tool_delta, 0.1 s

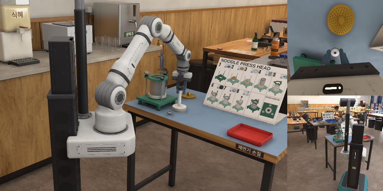R 240 598 1876, -1 100 -1, 93 0 -37, 29. Base. Camera 656, 1 32 95, 100 -3 0

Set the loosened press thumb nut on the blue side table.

R502502531500501510471 B500500500
